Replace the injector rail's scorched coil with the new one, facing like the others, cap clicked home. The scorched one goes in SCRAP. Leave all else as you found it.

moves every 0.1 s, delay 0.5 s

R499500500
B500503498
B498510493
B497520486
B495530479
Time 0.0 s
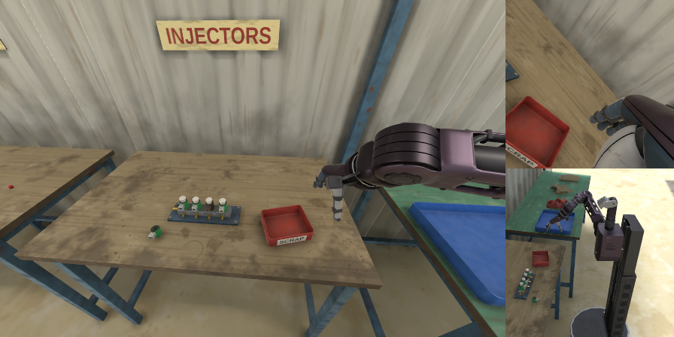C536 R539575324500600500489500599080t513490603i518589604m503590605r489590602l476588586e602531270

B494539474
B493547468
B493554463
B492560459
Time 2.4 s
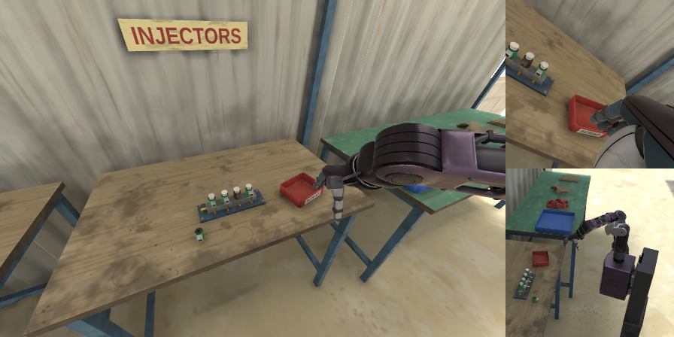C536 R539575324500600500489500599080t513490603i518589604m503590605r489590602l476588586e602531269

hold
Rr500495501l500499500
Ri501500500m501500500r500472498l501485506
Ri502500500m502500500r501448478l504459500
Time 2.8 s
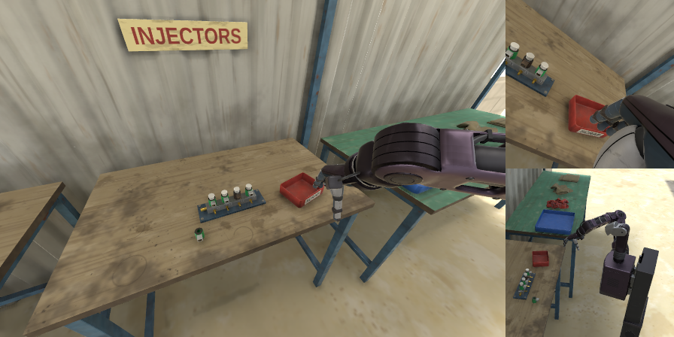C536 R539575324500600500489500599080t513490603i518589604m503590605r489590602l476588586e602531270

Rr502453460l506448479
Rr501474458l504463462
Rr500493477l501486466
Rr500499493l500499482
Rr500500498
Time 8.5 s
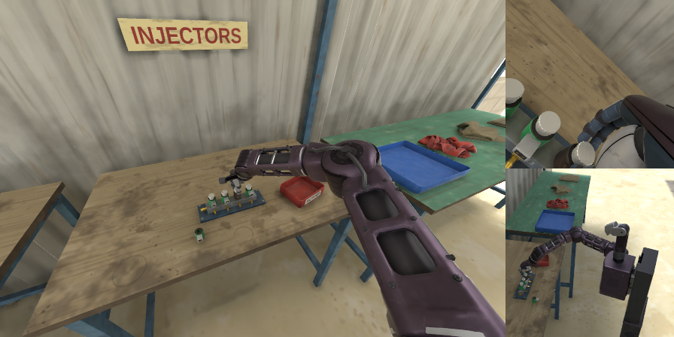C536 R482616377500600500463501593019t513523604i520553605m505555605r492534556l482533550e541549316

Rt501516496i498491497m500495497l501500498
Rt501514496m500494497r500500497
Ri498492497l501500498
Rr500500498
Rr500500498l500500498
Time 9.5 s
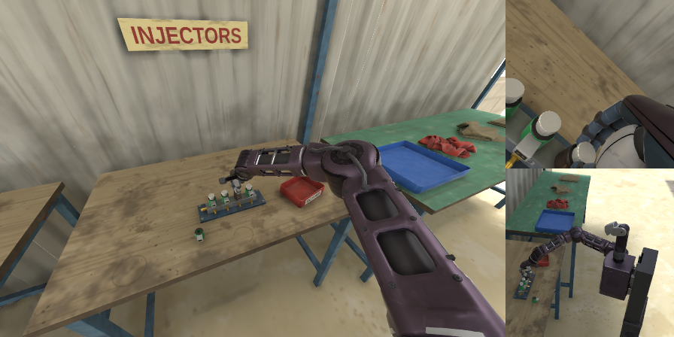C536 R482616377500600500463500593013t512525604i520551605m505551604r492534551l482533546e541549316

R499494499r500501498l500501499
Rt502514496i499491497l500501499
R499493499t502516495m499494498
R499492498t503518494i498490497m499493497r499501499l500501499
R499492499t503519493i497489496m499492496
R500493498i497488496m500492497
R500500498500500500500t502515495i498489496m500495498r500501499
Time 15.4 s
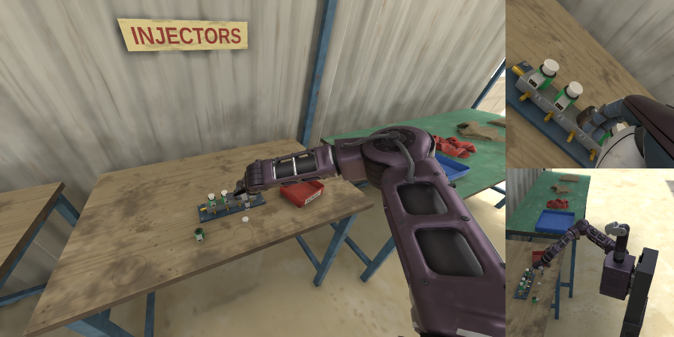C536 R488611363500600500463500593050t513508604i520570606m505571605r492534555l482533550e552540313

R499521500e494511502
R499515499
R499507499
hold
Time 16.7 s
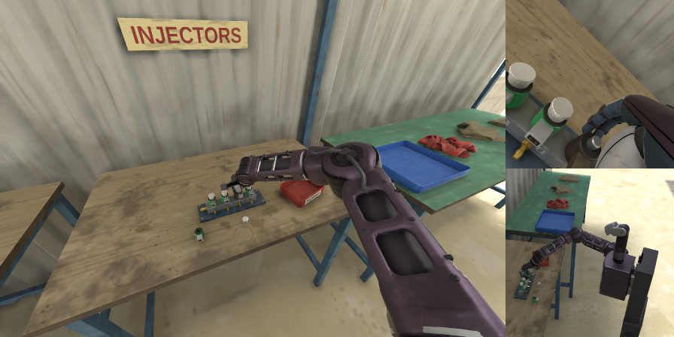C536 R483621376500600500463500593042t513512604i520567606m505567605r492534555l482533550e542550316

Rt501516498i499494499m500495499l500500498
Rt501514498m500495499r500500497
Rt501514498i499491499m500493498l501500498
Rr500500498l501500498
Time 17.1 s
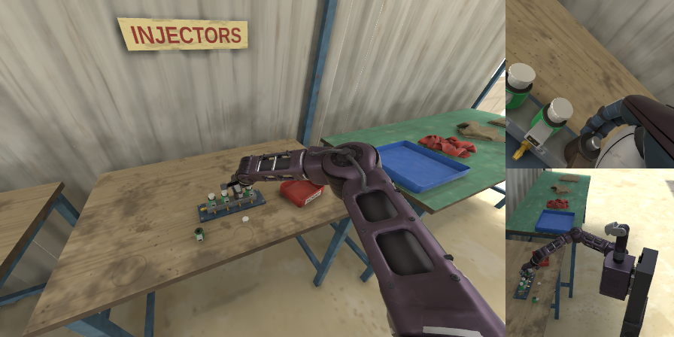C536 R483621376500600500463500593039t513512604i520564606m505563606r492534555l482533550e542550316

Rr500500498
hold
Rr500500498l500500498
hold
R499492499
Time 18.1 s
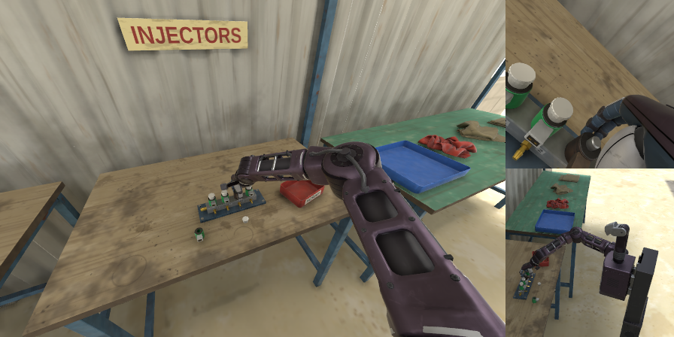C536 R483620376500600500463500593036t513514605i520563606m506563605r492534550l482533545e542550316

R542486508e531492493
R551496509e535500493
R555501510e537505491
R555503510e534508491
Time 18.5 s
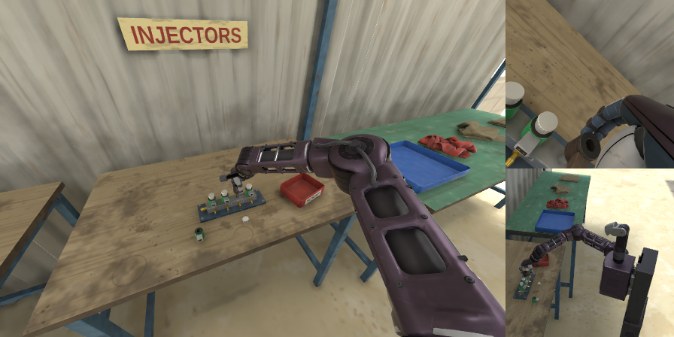C536 R484609376500600500463500593036t513514605i520563606m506563605r492535548l482534544e545543315

R555503510e531507490
R555502510
R554502509
R554503509
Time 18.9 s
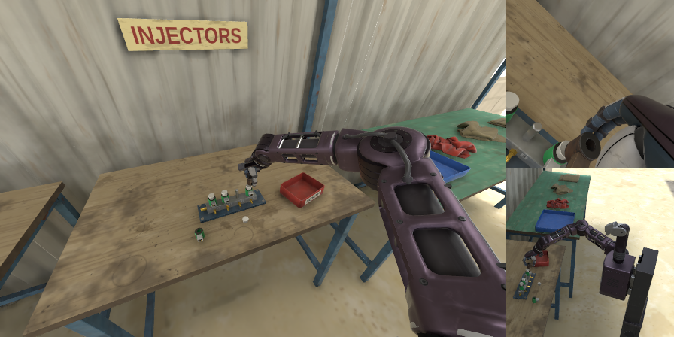C536 R502605379500600500463500593036t513514605i520563606m506563605r491536547l482535543e559543312

R551508509
R545514508
R529518505
R513518502
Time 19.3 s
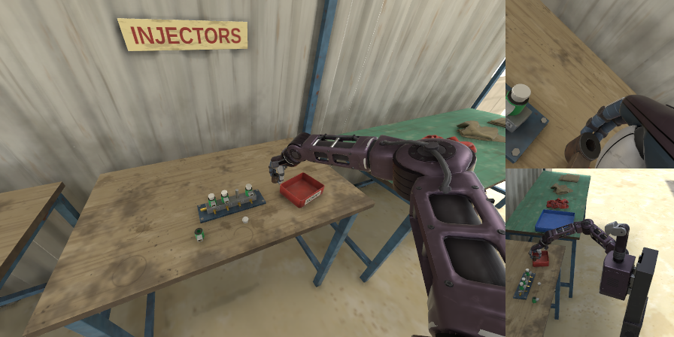C536 R525607384500600500463500593036t513514605i520563606m506563605r491536547l482535543e571547307

R502511499
R499504498
hold
R499499499
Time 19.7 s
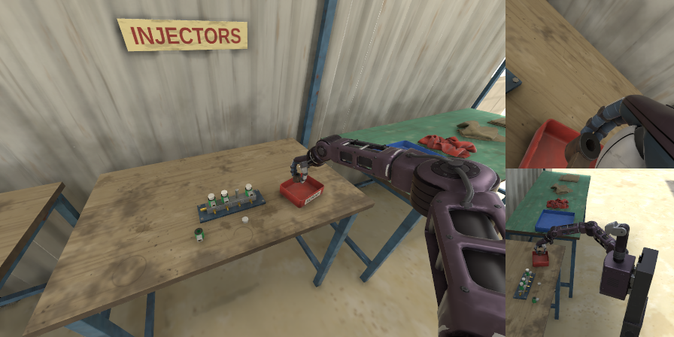C536 R545611388500600500463500593036t513514605i520563606m506563605r491536547l482535543e577554305

hold
R498501499
R499507499e498501501
R499514499
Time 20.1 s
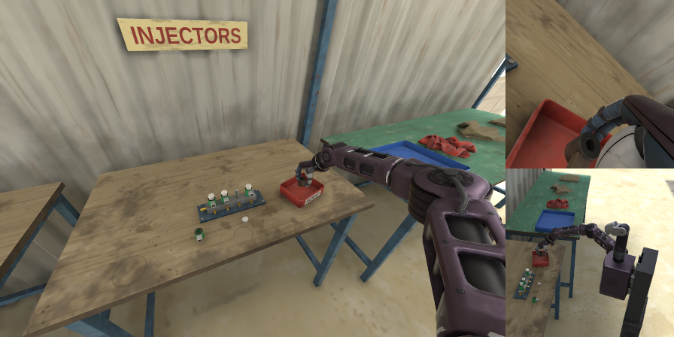C536 R547615388500600500463500593036t513514605i520563606m506563605r491536547l482535543e577556305

R499521499
R499524499
R500520499
R499514499
R499510498
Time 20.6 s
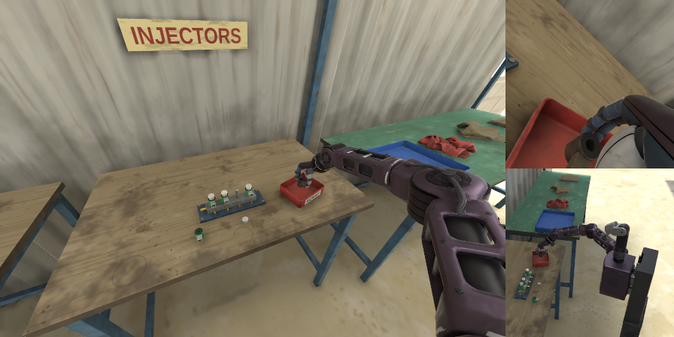C536 R547618388500600500463500593036t513514605i520563606m506563605r491536547l482535543e576557306

R499506499t500514498i500493499r500501499
hold
hold
hold
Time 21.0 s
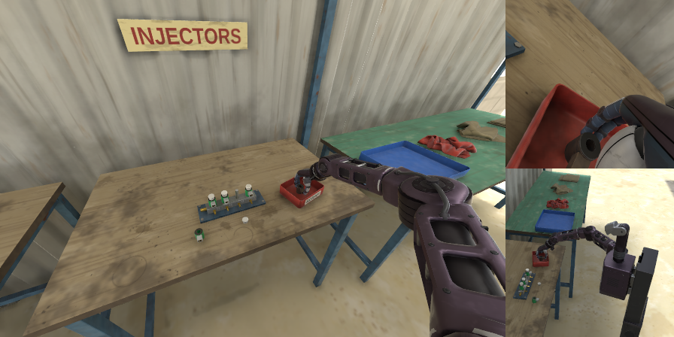C536 R547627388500600500463500593036t513514605i520563606m506563605r491536547l482535543e575562306

Rt501509498i499496499m500496499
Rt500501500i500499500m500499500
Rt500498500i500502500m500502500
Rt500496500i500504500m500504500
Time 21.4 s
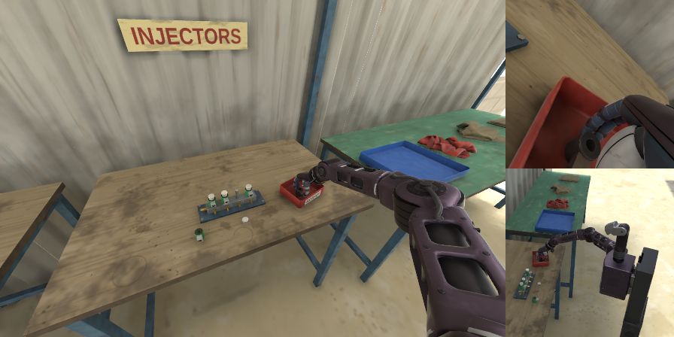C536 R547629388500600500463500593036t512514605i521563606m506563605r491536547l482535543e574563307

Rt500496500i500505500m500505500
Ri500505500m500503500r500500501
Rt501499500i499502500l500499501
Rr500498505l500498504
R499496498r500499503l500499503
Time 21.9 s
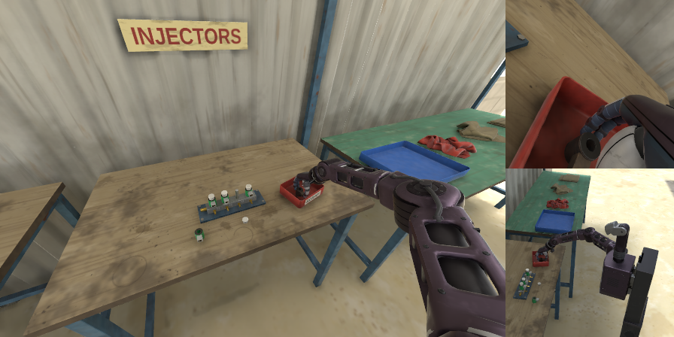C536 R547629388500600500463500593041t512512605i521566606m506565605r491536547l482535543e574563307

R499488499m500501500r500498505l500500504
R499478499r500499504l501499503
R498466498r500499504l501499503
R492460495t500498500i500501500m500502500r500500502l501499502e506474495
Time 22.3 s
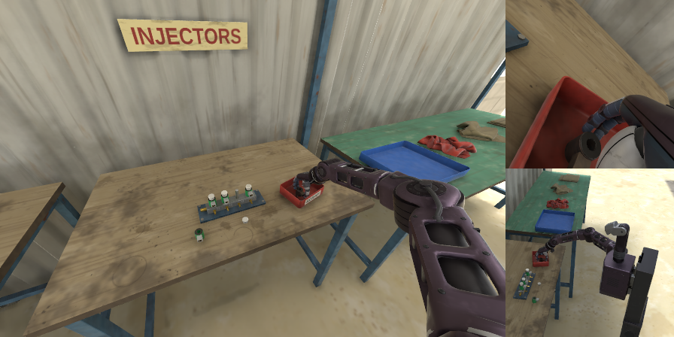C536 R547630388500600500463500593047t512509605i520570606m506568605r491536549l482534544e574563307

R481459489500501500500r500500501e504469496
R468467482r500500501l500500501
R457481475
R452493473
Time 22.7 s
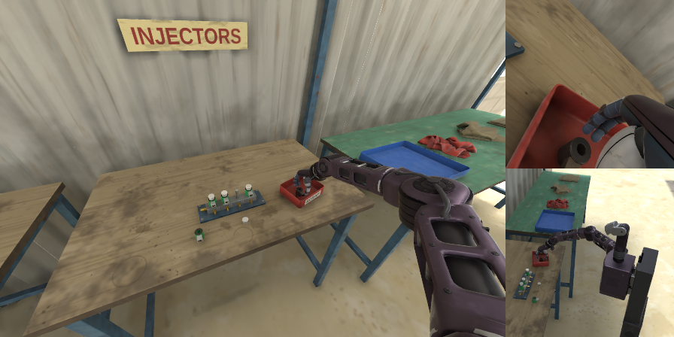C536 R547621388500600500463500593047t512509604i520569606m506569605r491534554l482533549e576559306

R450498472500501500500e488484504
R451499472e484485506
R450499471
R451499472499501500500
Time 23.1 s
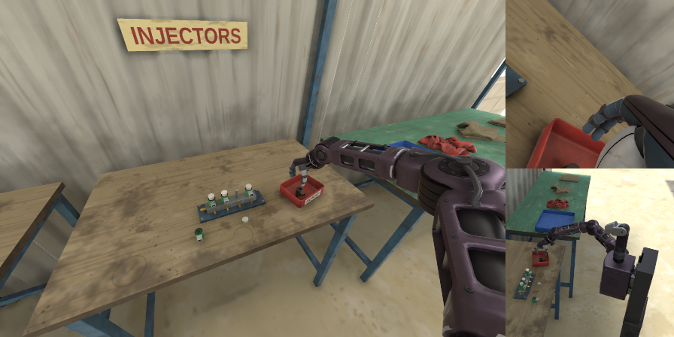C536 R535608382500600500464500593050t512508604i520570606m506571605r492534555l482533550e577547304

R451499472
R451499473
R451500472500501501500e471496510
R451500472e467494509
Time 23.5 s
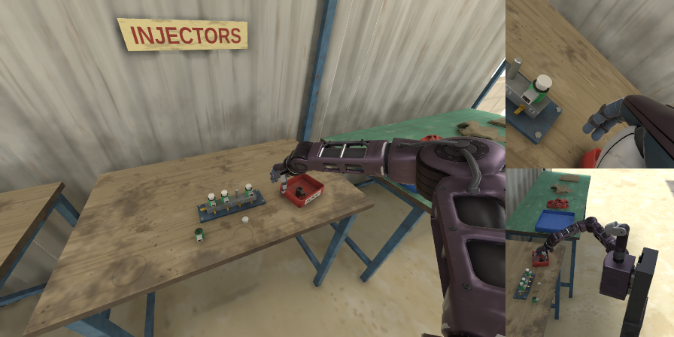C536 R515608370501600500465500594050t512508604i520570606m506571605r492534556l482533550e571541306

R451499472
R451499472
R451499472500501500500
R451500472e456497504
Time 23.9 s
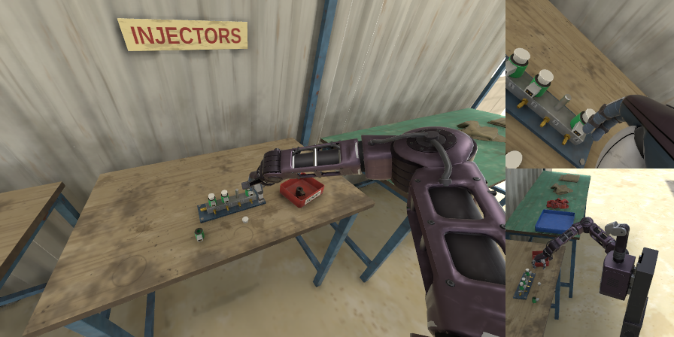C536 R495608359500600500466500594050t512508604i520570606m506571605r492534556l482533550e561539310

R450501472
R454507475
R464521481500501500500
R476528488
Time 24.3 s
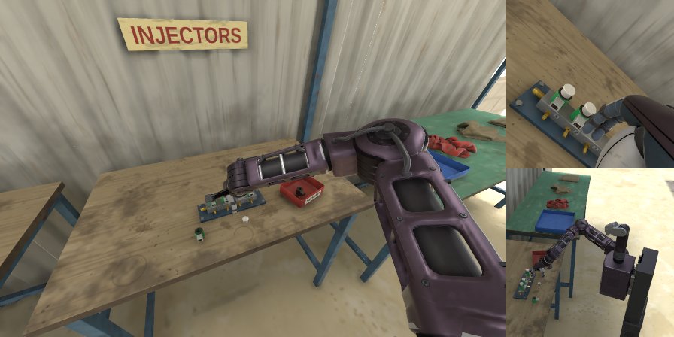C536 R475607348500600500467500594050t512508604i520570606m506571605r492534556l482533550e546538314

R488526495
R496518499
R500508499
hold
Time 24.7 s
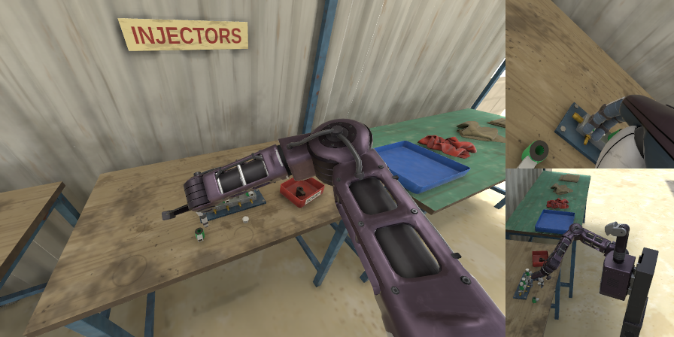C536 R458611339500600500468500595050t512508604i520570606m506571605r492534556l482533550e528541315

hold
hold
R499505501e498502500
R499511502500499500500e496504500
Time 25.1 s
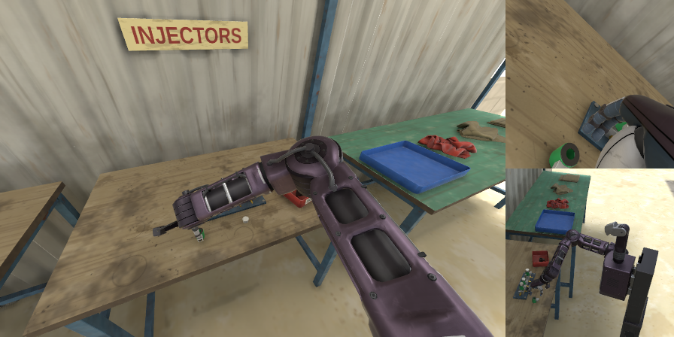C536 R454619337500600500468500595050t512508604i520570606m506571605r492534556l482533550e524547315

R499517502e497511501
R499520501e499520502
R499518500e500522502
R500513500e501516501
Re503510501
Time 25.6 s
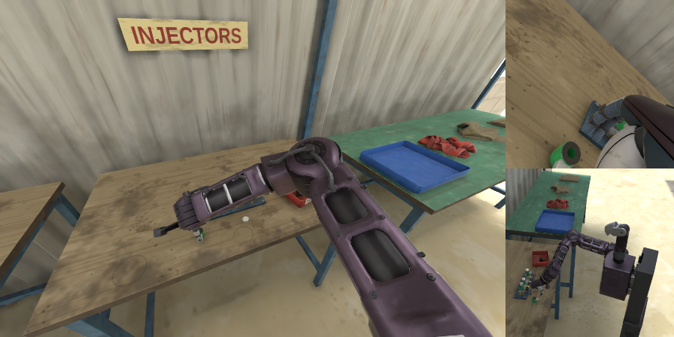C536 R454621338500600500468500595050t512508604i520570606m506571605r492534556l482533550e523548315

R500502499
hold
Rt500505500i500495500m500495500
hold
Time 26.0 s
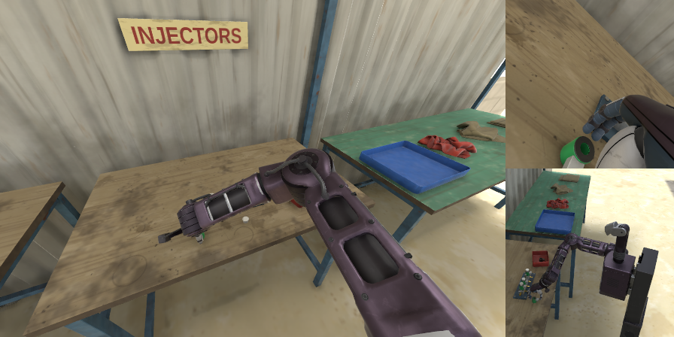C536 R454628339500600500468500595050t512508604i520570606m506571605r492534556l482533550e523555316

Rt500505500m500495500
Rt500504500i500495500m500495500
Rt500504500i500494500m500495500
Rt500499500i500499500m500495500
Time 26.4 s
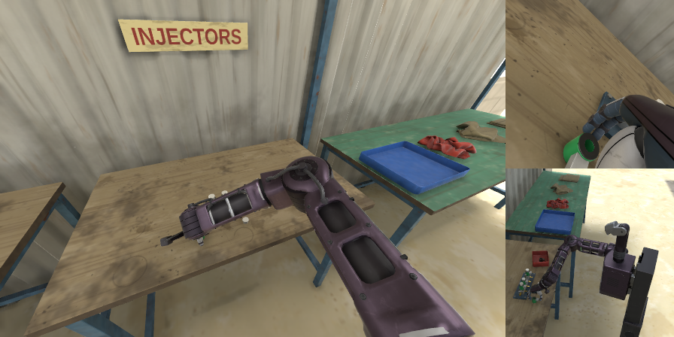C536 R454630339500600500468500595050t512508604i520570606m506571605r492534556l482533550e524557316

Rt500504500i500498500m500499500
Rt501510499i499497499m500498499r500500498l500500498
Rt501516498i499493499m499496499l501500498
Rm499495498r500500497
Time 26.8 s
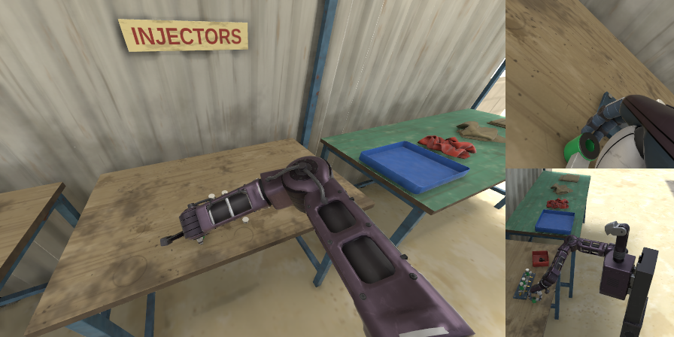C536 R454630339500600500468500595039t512512605i520564606m506564605r492534556l482533550e524557316

Rt501515497i499491498m500493498l501501498
Rm500492498r500500498
Rr500500498l500500498
Rr500500498l500500498
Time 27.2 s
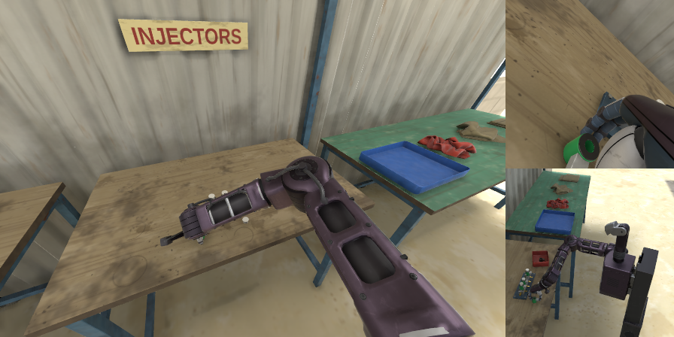C536 R454630339500600500468500595037t513514605i520564606m505563605r492534554l482533549e524557316

hold
Rm500494499r500500498l500501498
R499495499
R499488499
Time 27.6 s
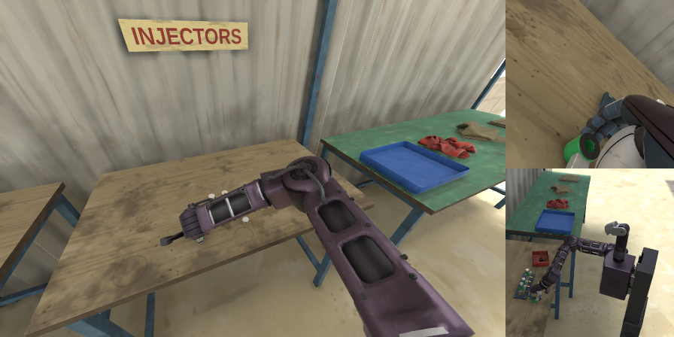C536 R454630339500600500468500595036t512514604i520563605m505562605r492534551l482533546e524557316

R500476500r500501498l500501499
R502464501e507475499
R505456506e511470498
R511455514500499500500e517470497
R519463523
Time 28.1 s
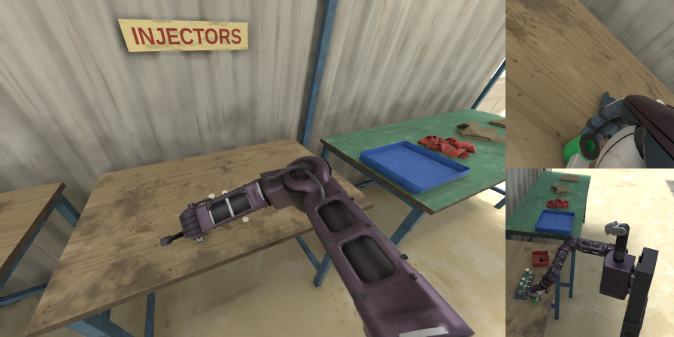C536 R454629339500600500468500595036t512514604i520563605m505563605r492534549l482534544e524556316

R526475532i499492499m500493498r500501499l500500499
R530486538
R531494540500499500500
R532498541
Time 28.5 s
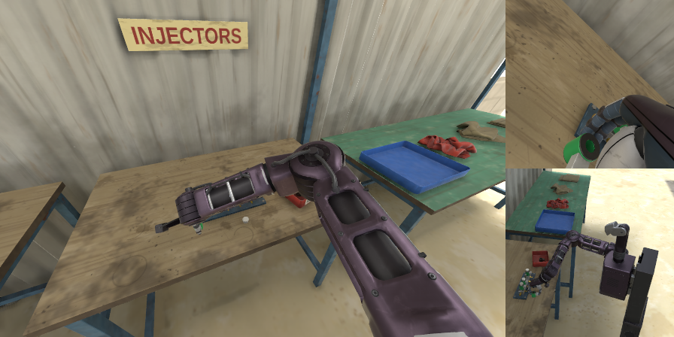C536 R456614341500600500467500595036t512514604i520563605m505563605r492534548l482535543e529544315

R532499541e518505500
R529499537
R525501531
R518506521
